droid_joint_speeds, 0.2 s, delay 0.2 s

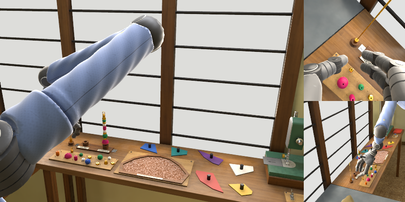R joints 116 24 -117 126 -60 -19 -122, 713 -2 895, 48 14 -86, 59 -78 21, 27, tips 0 -25 177, 15 24 178, -15 24 178. Torso joints 572. Camera -345 -691 1493, 91 24 -33, 25 -97 1

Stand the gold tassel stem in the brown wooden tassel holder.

[-0.13, -0.09, -0.10, -0.25, 0.16, -0.06, -0.18, 0.82, 0.000, 0.000, 0.000, 0.000, 0.000, 0.000, 0.000, 0.000, 0.000, 0.004]
